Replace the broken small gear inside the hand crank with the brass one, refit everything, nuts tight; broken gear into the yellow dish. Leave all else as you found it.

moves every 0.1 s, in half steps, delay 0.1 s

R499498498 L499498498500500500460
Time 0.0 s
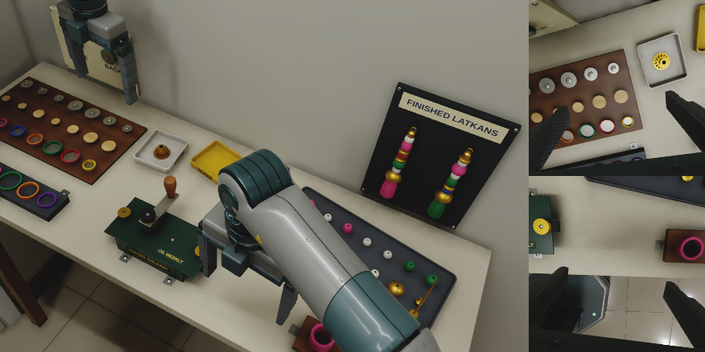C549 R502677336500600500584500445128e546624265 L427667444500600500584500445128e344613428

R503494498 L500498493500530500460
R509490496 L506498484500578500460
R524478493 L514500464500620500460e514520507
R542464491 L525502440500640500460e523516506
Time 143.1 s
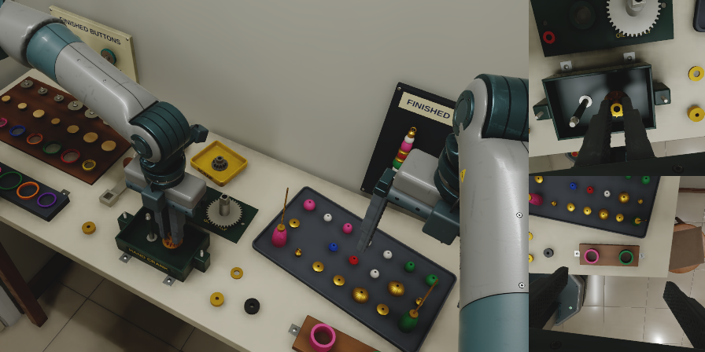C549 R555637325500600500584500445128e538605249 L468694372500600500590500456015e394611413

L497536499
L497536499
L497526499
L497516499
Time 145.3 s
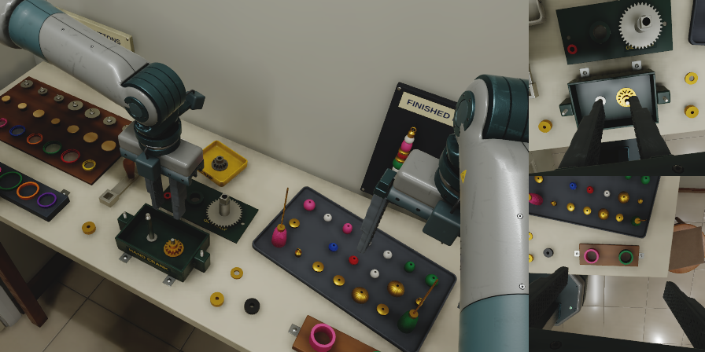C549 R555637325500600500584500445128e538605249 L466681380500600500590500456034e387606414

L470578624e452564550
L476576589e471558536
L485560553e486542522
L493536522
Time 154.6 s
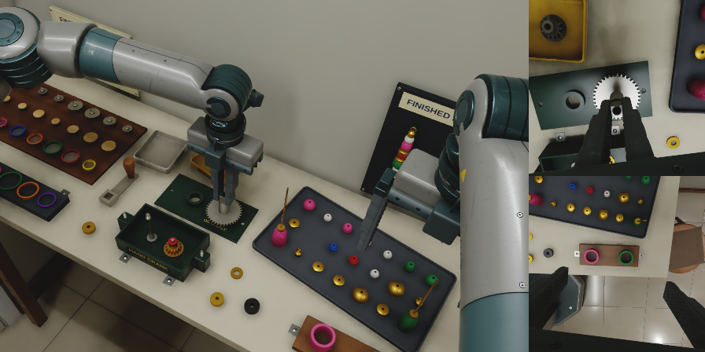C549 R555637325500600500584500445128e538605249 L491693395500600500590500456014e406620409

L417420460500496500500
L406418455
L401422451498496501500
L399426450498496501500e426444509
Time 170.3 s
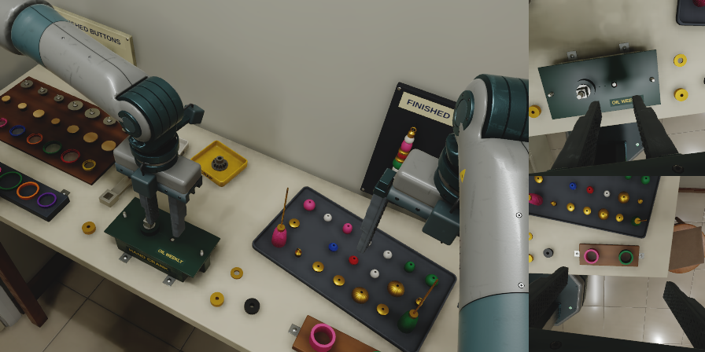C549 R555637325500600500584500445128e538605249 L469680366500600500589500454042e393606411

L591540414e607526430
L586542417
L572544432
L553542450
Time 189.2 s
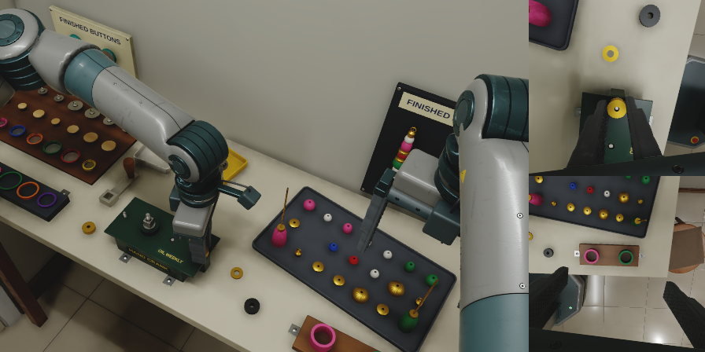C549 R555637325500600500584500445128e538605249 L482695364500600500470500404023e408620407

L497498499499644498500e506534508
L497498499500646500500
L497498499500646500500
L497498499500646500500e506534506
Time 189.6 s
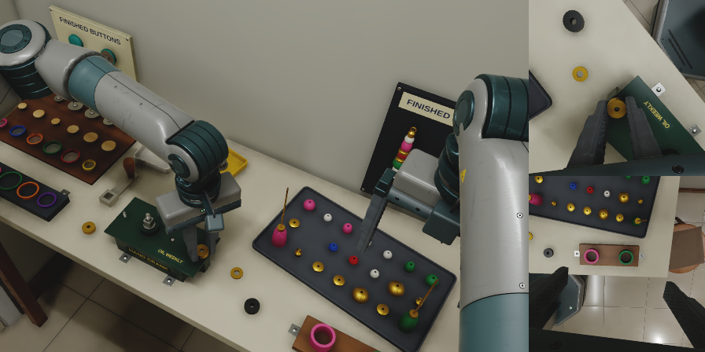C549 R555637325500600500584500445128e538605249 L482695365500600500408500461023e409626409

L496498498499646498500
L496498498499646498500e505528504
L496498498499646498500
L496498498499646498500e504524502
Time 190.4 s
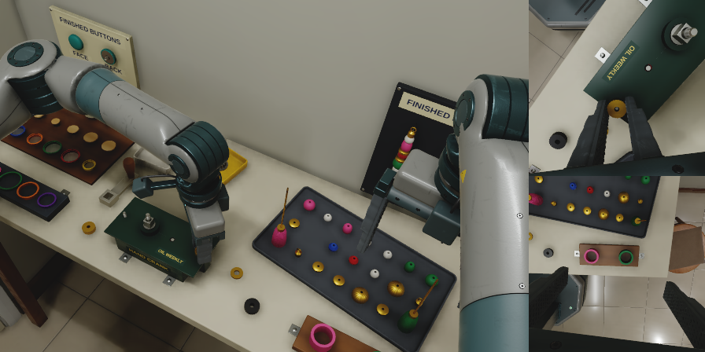C549 R555637325500600500584500445128e538605249 L482695364500600500466500594023e410635410

L497498499499600498500
L497498499499556498500
hold
hold
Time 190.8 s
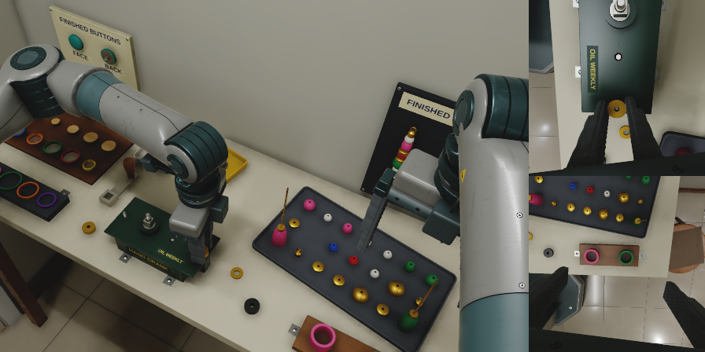C549 R555637325500600500584500445128e538605249 L482695364500600500530500595023e411638410

hold
L496498501500454500510
L496498501498406501509e499488498
L496498498498370501500
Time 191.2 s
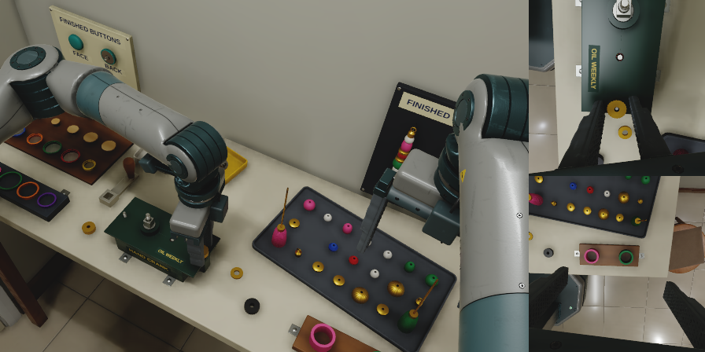C549 R555637325500600500584500445128e538605249 L482695365500600500518500598033e411638410

L499498498500358500500
L498498497500356500500e499478496
L497498499500354500500
L497498499500354500500
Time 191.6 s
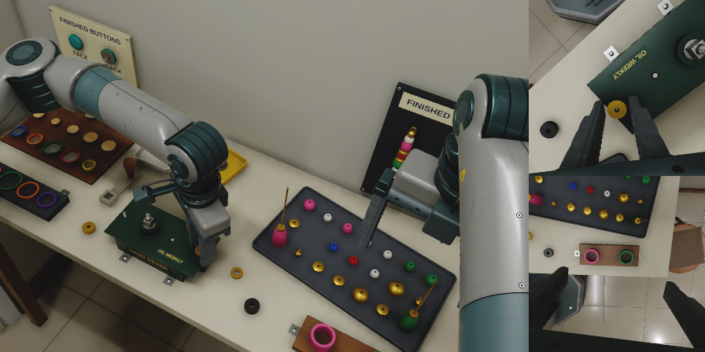C549 R555637325500600500584500445128e538605249 L482695364500600500439500579032e410634410

L497498499500354500500e497474495
L497498499500354500500
L497498499500354500500
L497498499500354500500e498476494
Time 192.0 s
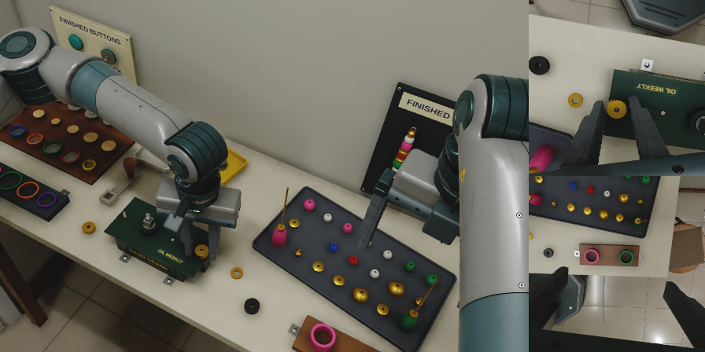C549 R555637325500600500584500445128e538605249 L482695364500600500401500515032e409629409

L497498499500356500500
L497496499500356500500e498466489
L496498498498354501500
L497498499500354500500
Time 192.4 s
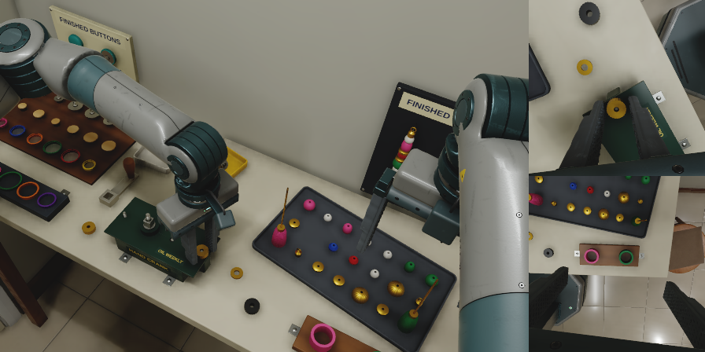C549 R555637325500600500584500445128e538605249 L482695364500600500432500427032e409625408

L497498499500354500500e498464487
L497498499500354500500
L497498499500354500500
L497498499500354500500e499466484
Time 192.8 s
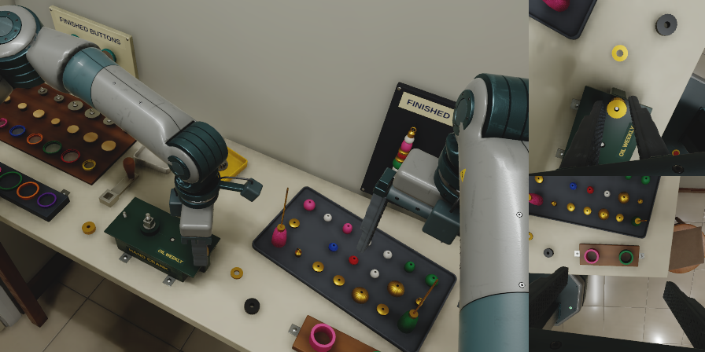C549 R555637325500600500584500445128e538605249 L482695364500600500502500400032e408618406

L497498499500356500500e498460479
L497496499499356498500
L497496499499354498500e499454474
L497496499500354500500
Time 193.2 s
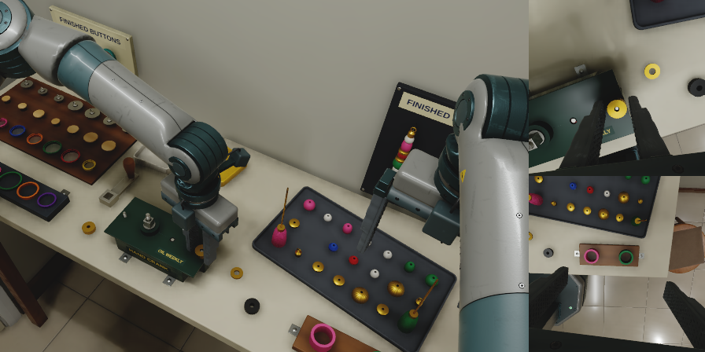C549 R555637325500600500584500445128e538605249 L482695364500600500584500446032e408611403

L497498499498360501500
L497498499500398500500
hold
L497498499500482500500
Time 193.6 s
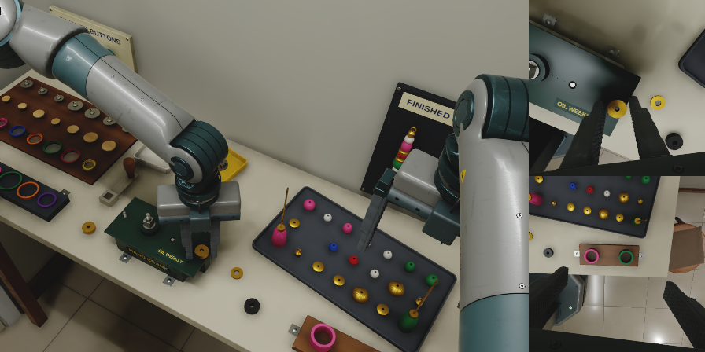C549 R555637325500600500584500445128e538605249 L482695364500600500599500517032e407604398

L497498499
hold
L497498499499506498468e502500499
L497498499499544498500e503514508
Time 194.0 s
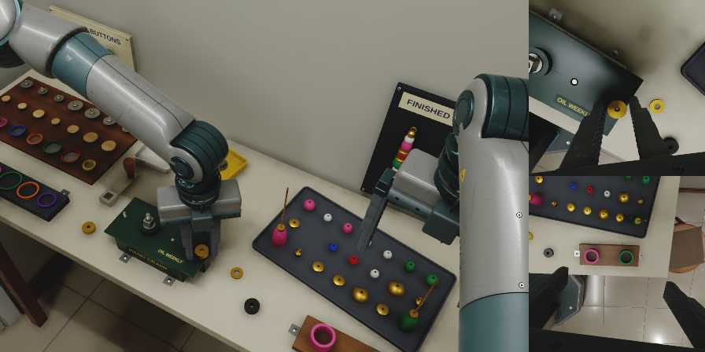C549 R555637325500600500584500445128e538605249 L482695364500600500598500521032e407603398

L497498499500592500500
L497498499502628499500
L497498499502642499500e505552528
L497498499499646498500
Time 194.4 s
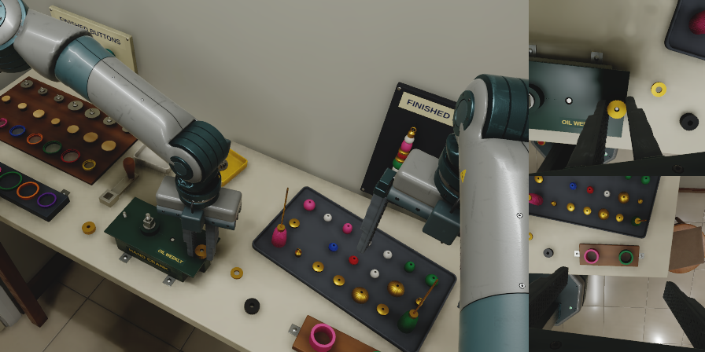C549 R555637325500600500584500445128e538605249 L482695364500600500598500479024e407607401

L497498499499646498500e505546521
L497498499500646500500
L497498499500646500500
L497498499499646498500e505546518
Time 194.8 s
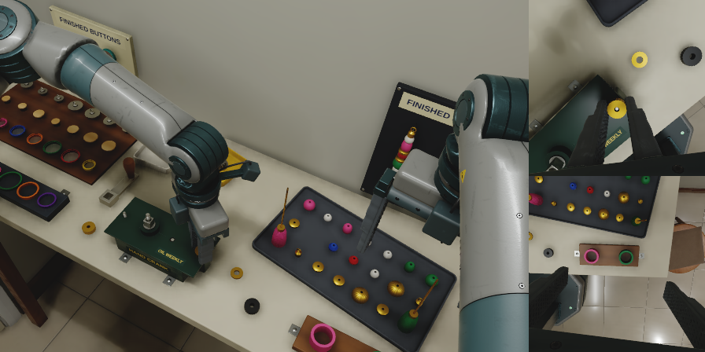C549 R555637325500600500584500445128e538605249 L482695364500600500537500407024e408615405

L497498499499646498500
L497498499500646500500
L497498499500646500500e507540510
L497498499500646500500
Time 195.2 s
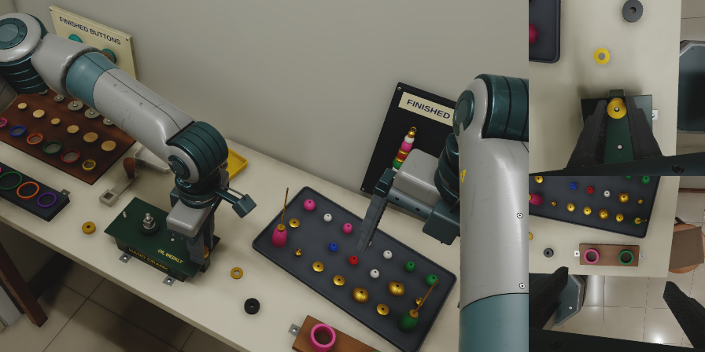C549 R555637325500600500584500445128e538605249 L482695364500600500462500407024e408622407

L497498499500646500500e504530507
L497498499499646498500
L497498499499646498500
L497498499499646498500e505528504
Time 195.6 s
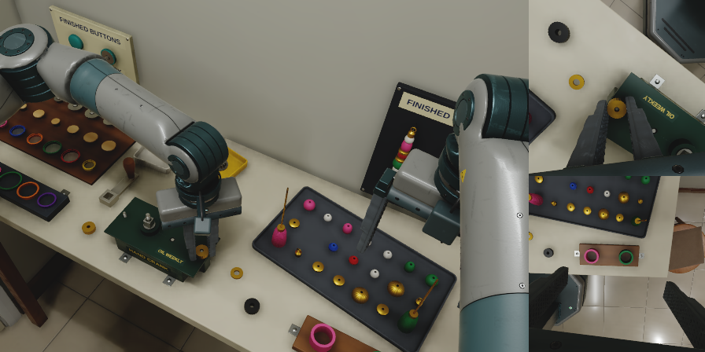C549 R555637325500600500584500445128e538605249 L482695364500600500402500480024e409628409

L497498499500646500500
L497498499501644497500
L497498499501642497500
L497498499499640498500e504522502
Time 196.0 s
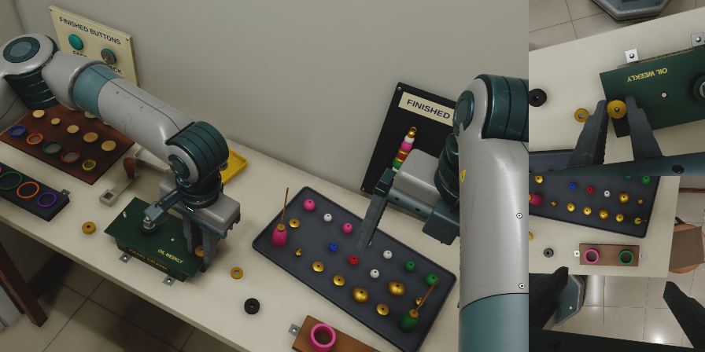C549 R555637325500600500584500445128e538605249 L482696364500600500421500562024e410632410

L497498499499640498500
L497498499499640498500
L497498499499638498500
L497498499499610498500e503514501
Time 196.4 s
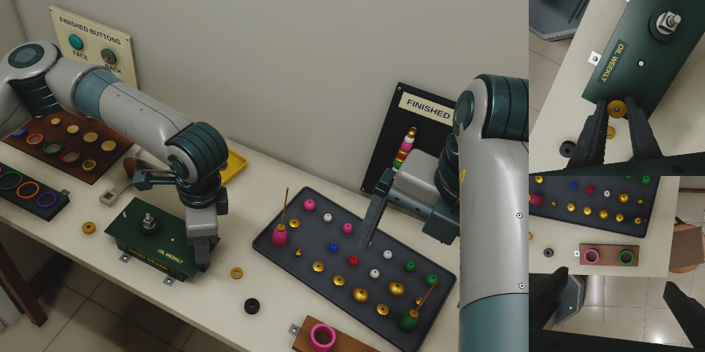C549 R555637325500600500584500445128e538605249 L482696364500600500493500600024e410636410

L497498499499566498500
hold
L497498499500506500500
hold
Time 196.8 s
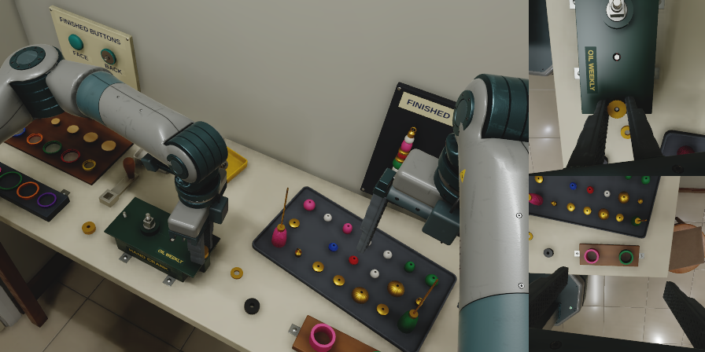C549 R555637325500600500584500445128e538605249 L482696364500600500532500595024e410638410

L497498499500498500510
L497498499500470500509
L497498499500424500500
L496498498500384500500
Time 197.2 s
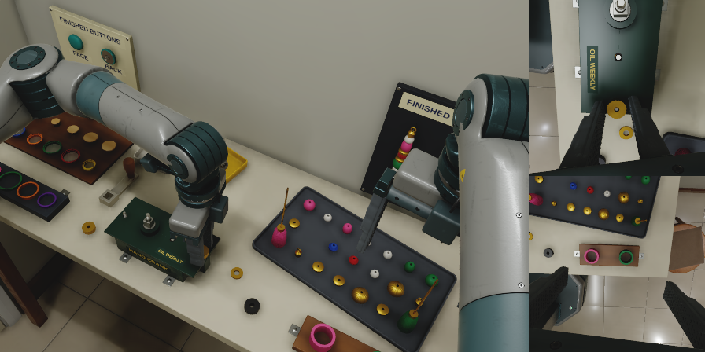C549 R555637325500600500584500445128e538605249 L482696365500600500524500597033e410637410

L496498498500362500500e499484498
L496498498500358500500
L497498499500356500500
L497498499500356500500e498480497
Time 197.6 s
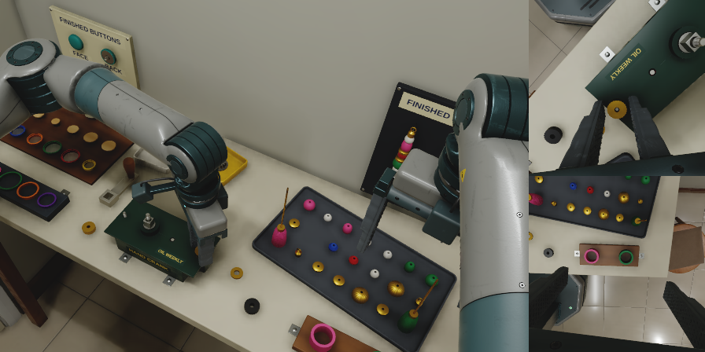C549 R555637325500600500584500445128e538605249 L482696364500600500447500585033e410635410

L498498501500356500500
L498496501500356500500e497474495
L497498499498356501500
L497498499500356500500e497470492
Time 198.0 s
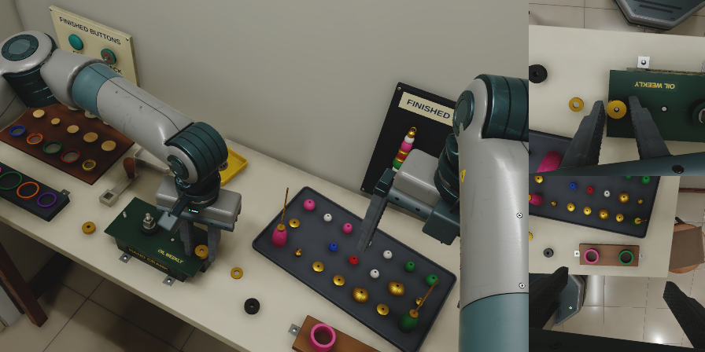C549 R555637325500600500584500445128e538605249 L482696364500600500403500525033e410631410

L497498499500356500500
L497498499500358500500
L496498498500358500500e499472491
L496498498500358500500
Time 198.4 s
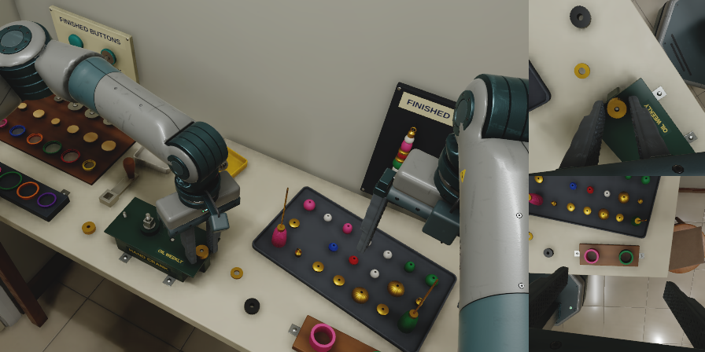C549 R555637325500600500584500445128e538605249 L482696364500600500424500435033e409626408

L497498499500356500500e499466488
L497498499500356500500
L497498499500356500500e498466487
L497498499498356501500
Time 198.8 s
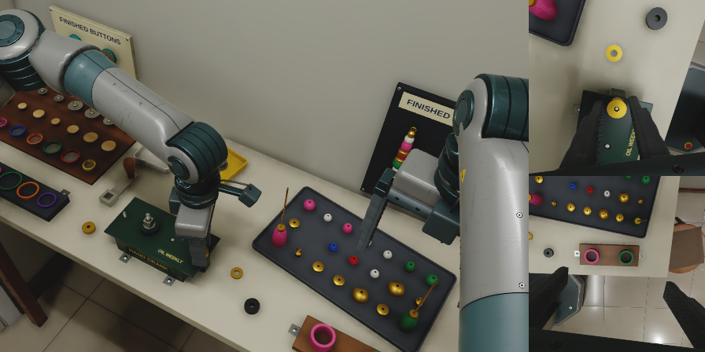C549 R555637325500600500584500445128e538605249 L482696364500600500489500401033e408620407

L497496499499356498500e498460482
L497498499499356498500
L497496499500358500500e499454477
L497498499498358501500
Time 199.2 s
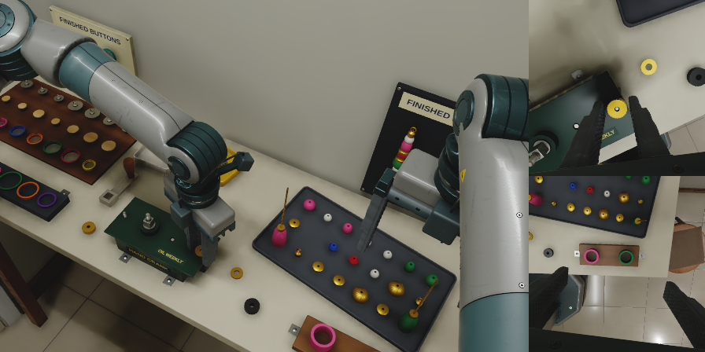C549 R555637325500600500584500445128e538605249 L482696364500600500576500435033e407613404

L497496499498356501500
L497498499500356500500e501456470
L497498499500356500467
L497498499500386500500
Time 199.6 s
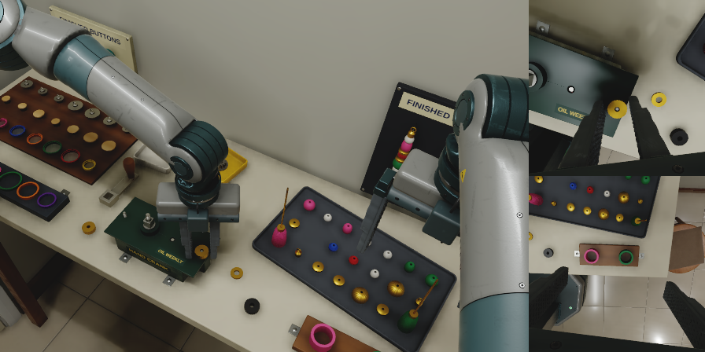C549 R555637325500600500584500445128e538605249 L482696365500600500599500515030e407606400

L497498499500432500500
hold
hold
hold
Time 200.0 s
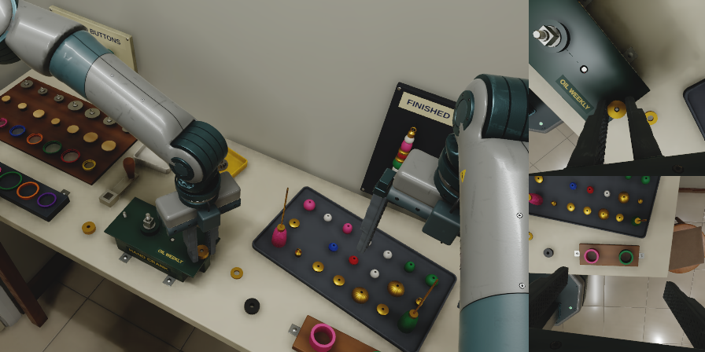C549 R555637325500600500584500445128e538605249 L482696364500600500585500552023e407601396

L497498499500508500500
L497498499500548500500e503516508
L497498499500594500500
L496498498500628500500
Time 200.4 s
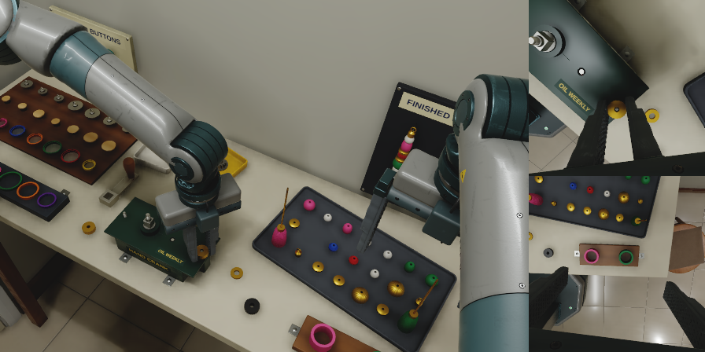C549 R555637325500600500584500445128e538605249 L482696364500600500589500546023e407601397

L496498498500640500500e504552531
L496498498500642500500
L496498498499642498500e505550525
L496498498499642498500
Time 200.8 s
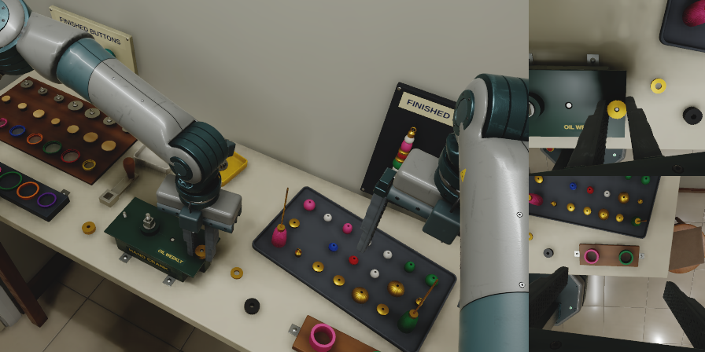C549 R555637325500600500584500445128e538605249 L482696364500600500591500460023e407609402

L496498498499642498500e505546521
L496498498499642498500
L496498498499642498500
L496498498500642500500e505542514
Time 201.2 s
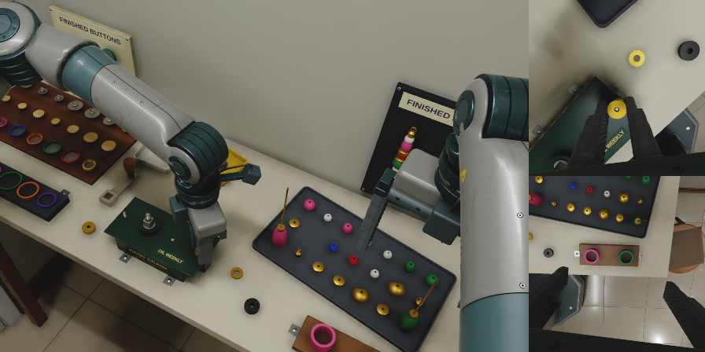C549 R555637325500600500584500445128e538605249 L482696364500600500530500405023e408616405

L496498498500642500500
L497498499500642500500e506534508
L497498499500642500500
L497498499500642500500
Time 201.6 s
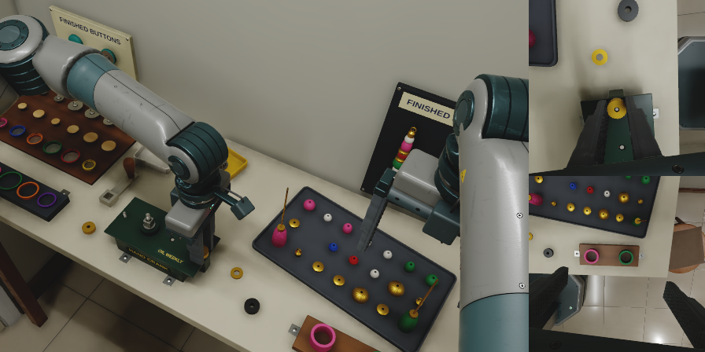C549 R555637325500600500584500445128e538605249 L482696364500600500448500415023e409623408

L497498499500642500500e504532507
L497498499500642500500
L497498499500642500500
L497498499499642498500e505526504
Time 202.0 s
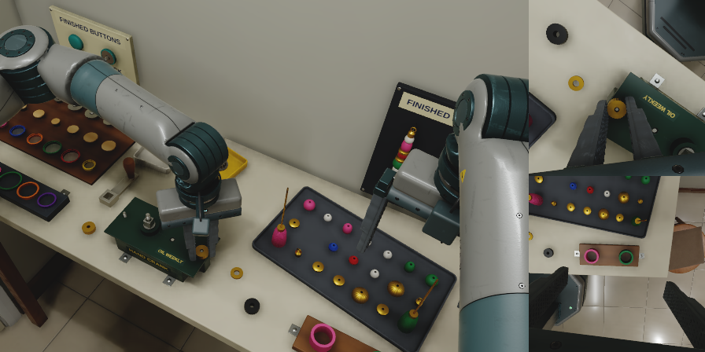C549 R555637325500600500584500445128e538605249 L482696364500600500402500482023e409628409

L497498499499642498500
L497498499499642498500
L497498499500642500500
L497498499500644500500e506524501
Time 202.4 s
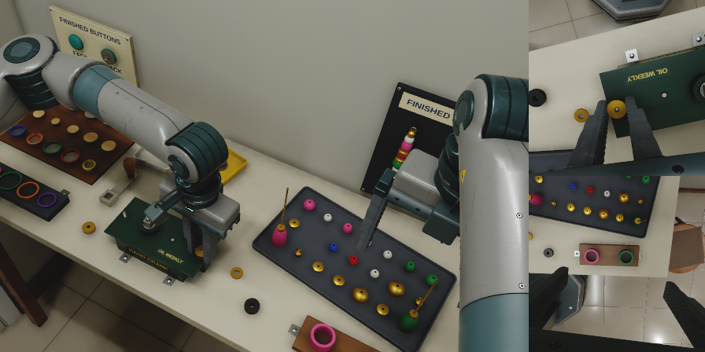C549 R555637325500600500584500445128e538605249 L482696365500600499421500562024e410633410

L496498498502638499500
L496498498501598497500
L494498499499552498500
hold
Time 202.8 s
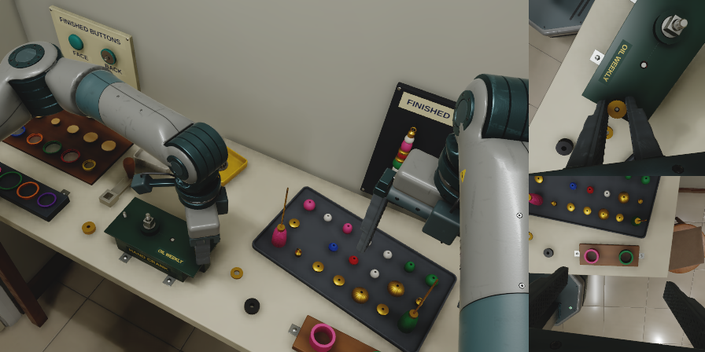C549 R555637325500600500584500445128e538605249 L482696364500600500481500598024e410636410

L497498499
hold
L497498499500508500500
L497498499500544500500
L497498499500580500500
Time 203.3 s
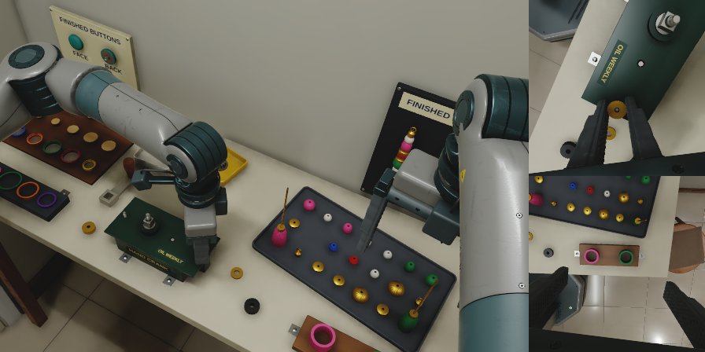C549 R555637325500600500584500445128e538605249 L482696364500600499484501599023e410637410

L497498499500576500500e503506498
hold
L497498499500516500500
hold
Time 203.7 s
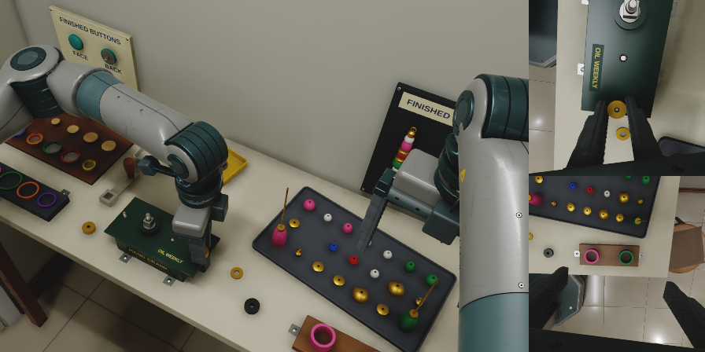C549 R555637325500600500584500445128e538605249 L482696364500600499521501598024e411638410

hold
L497498499500502500518
hold
hold
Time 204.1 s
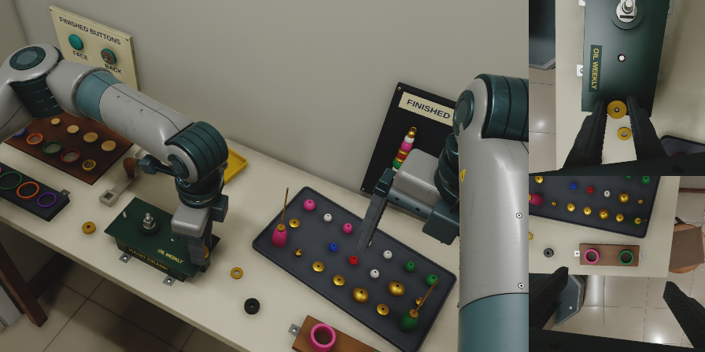C549 R555637325500600500584500445128e538605249 L482696365500600500523501597042e411637410

hold
L497494499
L497474499
L494450499501492497500
L477430506502454499500e478440503
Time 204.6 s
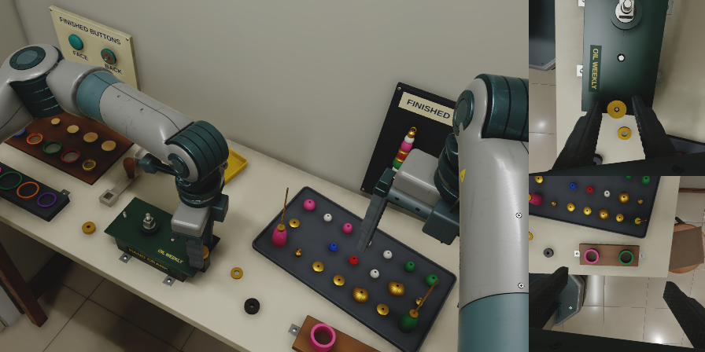C549 R555637325500600500584500445128e538605249 L482695365500600499524501597041e411637410

L453424513500410500500e457428515
L418436524500380500500e428428532
L390456534498370501500e404446548
L370480540498370501500e386458556
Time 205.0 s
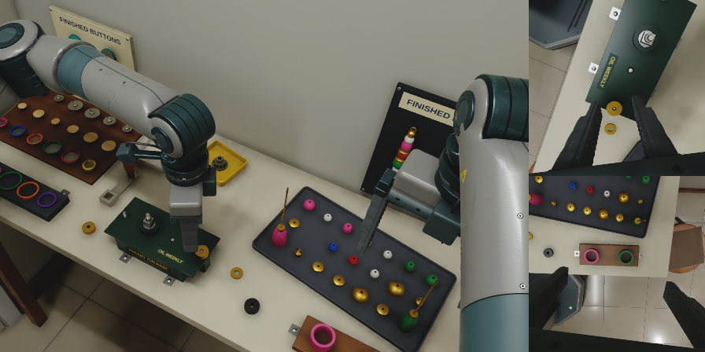C549 R555637325500600500584500445128e538605249 L476683366500600500482500598041e404626412

L361496544498368501500e374468556
L357512542498366501500e366474552
L355524543499364503500e362478545
L357540542499362503500e364488539
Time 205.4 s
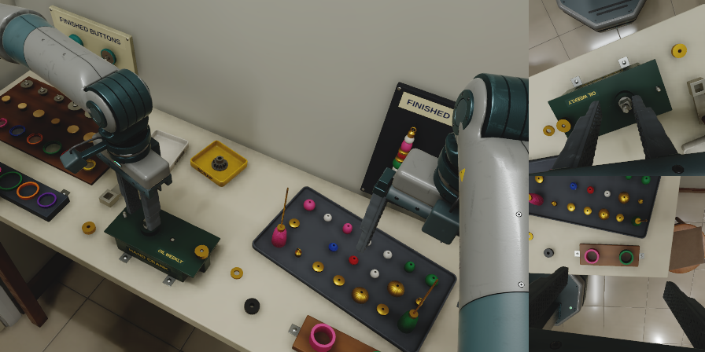C549 R554637325500600500584500445128e538605249 L453681374501600500418501557041e382619422

L365560540499360503500e368500534
L383574534498360501500e387510526
L419570523498360501500e424508516
L455556511498370501500e463504506
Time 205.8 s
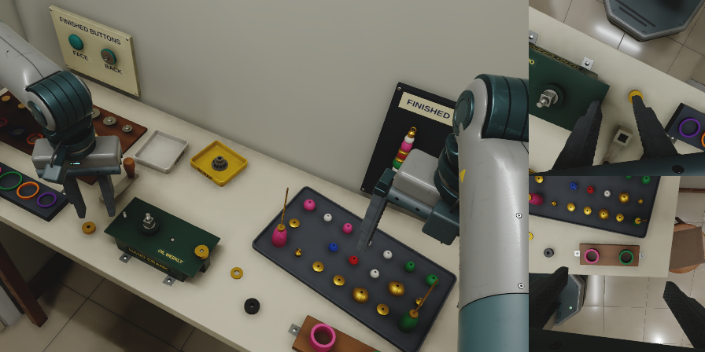C549 R554637325500600500584500445128e538605249 L430690381501600500403501477041e359618428

L481532503499412503500
L493514500499456503500
hold
hold
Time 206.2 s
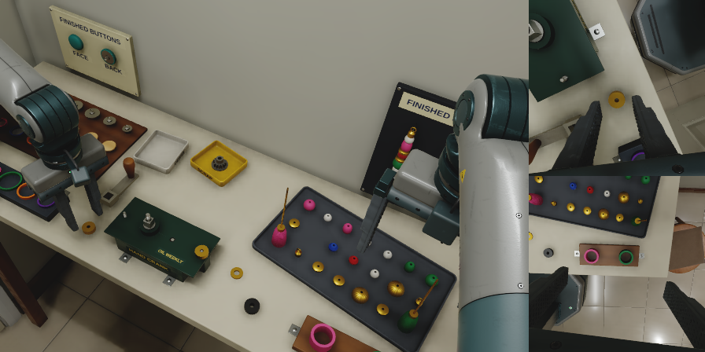C549 R555637325500600500584500445128e538605249 L425698382500600500432500427041e354618429

hold
L497514499502472499500
L497530499502446499500
L497544499500424500500
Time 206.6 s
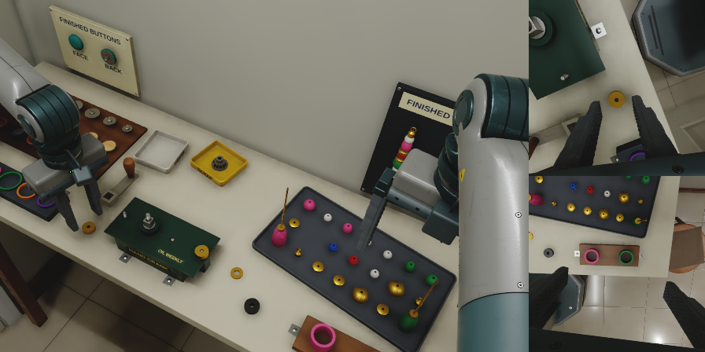C549 R555637325500600500584500445128e538605249 L424698382500600499433499426041e354618429

L497546499500424500500
L497534499500446500500
L499518498500472500460
L499506498499492498460
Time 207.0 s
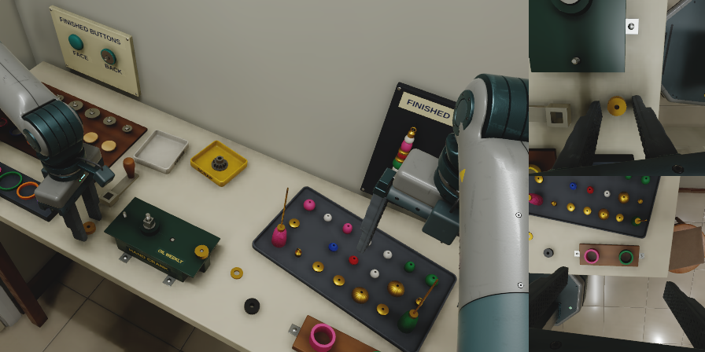C549 R555637325500600500584500445128e538605249 L424706382500600500472500404041e356620429

L497500499499498498476
L497500499
hold
hold
